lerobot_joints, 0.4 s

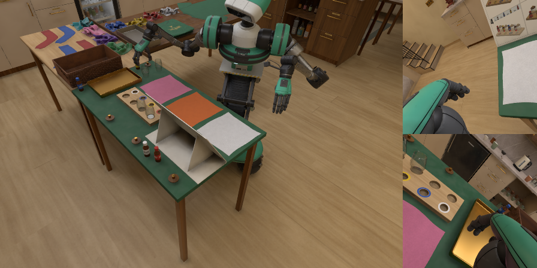R joints -27 33 83 120 60 -95 -5, 210 -618 969, 0 0 -100, 86 -51 0, 79, tips 15 0 124, 24 94 126, 6 94 125, -10 40 66, -21 39 59. L joints 38 54 -15 131 49 -98 41, 461 241 993, 0 0 -100, -100 0 0, 96, tips 15 12 123, 21 -106 124, 4 -106 125, -12 -107 122, -28 -104 102. Torso joints 231. Base. Camera 1596 145 1792, -70 -18 -69, -27 96 2
{"right_j1.pos": -26.9, "right_j2.pos": 32.8, "right_j3.pos": 82.7, "right_j4.pos": 120.2, "right_j5.pos": 60.5, "right_j6.pos": -94.5, "right_j7.pos": -5.0, "right_grip.pos": 82, "right_thumb_x.pos": 14.7, "right_thumb_y.pos": -0.2, "right_thumb_z.pos": 124.3, "right_index_x.pos": 24.0, "right_index_y.pos": 93.7, "right_index_z.pos": 125.6, "right_middle_x.pos": 6.3, "right_middle_y.pos": 93.7, "right_middle_z.pos": 125.3, "right_ring_x.pos": -9.5, "right_ring_y.pos": 40.2, "right_ring_z.pos": 65.8, "right_little_x.pos": -21.4, "right_little_y.pos": 39.3, "right_little_z.pos": 59.2, "left_j1.pos": 38.0, "left_j2.pos": 54.5, "left_j3.pos": -15.0, "left_j4.pos": 131.3, "left_j5.pos": 49.1, "left_j6.pos": -97.8, "left_j7.pos": 41.1, "left_grip.pos": 100, "left_thumb_x.pos": 15.1, "left_thumb_y.pos": 12.0, "left_thumb_z.pos": 123.1, "left_index_x.pos": 21.1, "left_index_y.pos": -105.7, "left_index_z.pos": 124.2, "left_middle_x.pos": 4.0, "left_middle_y.pos": -106.2, "left_middle_z.pos": 125.3, "left_ring_x.pos": -12.5, "left_ring_y.pos": -106.9, "left_ring_z.pos": 121.5, "left_little_x.pos": -28.1, "left_little_y.pos": -104.4, "left_little_z.pos": 102.2, "t1.pos": 231.3, "forward.pos": 0.0, "left.pos": 0.0, "turn_left.pos": 0.0}

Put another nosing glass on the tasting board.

{"right_j1.pos": -28.2, "right_j2.pos": 27.1, "right_j3.pos": 88.0, "right_j4.pos": 117.0, "right_j5.pos": 61.5, "right_j6.pos": -93.4, "right_j7.pos": -13.6, "right_grip.pos": 82, "right_thumb_x.pos": 14.8, "right_thumb_y.pos": -0.2, "right_thumb_z.pos": 124.3, "right_index_x.pos": 23.9, "right_index_y.pos": 93.8, "right_index_z.pos": 125.6, "right_middle_x.pos": 6.3, "right_middle_y.pos": 93.8, "right_middle_z.pos": 125.3, "right_ring_x.pos": -9.6, "right_ring_y.pos": 40.2, "right_ring_z.pos": 65.8, "right_little_x.pos": -21.3, "right_little_y.pos": 39.4, "right_little_z.pos": 59.5, "left_j1.pos": 38.0, "left_j2.pos": 54.5, "left_j3.pos": -15.0, "left_j4.pos": 131.3, "left_j5.pos": 49.1, "left_j6.pos": -97.8, "left_j7.pos": 41.0, "left_grip.pos": 100, "left_thumb_x.pos": 15.1, "left_thumb_y.pos": 12.0, "left_thumb_z.pos": 123.1, "left_index_x.pos": 21.1, "left_index_y.pos": -105.7, "left_index_z.pos": 124.2, "left_middle_x.pos": 4.0, "left_middle_y.pos": -106.2, "left_middle_z.pos": 125.3, "left_ring_x.pos": -12.5, "left_ring_y.pos": -106.9, "left_ring_z.pos": 121.5, "left_little_x.pos": -28.1, "left_little_y.pos": -104.4, "left_little_z.pos": 102.2, "t1.pos": 231.3, "forward.pos": -0.1, "left.pos": 0.0, "turn_left.pos": 0.0}
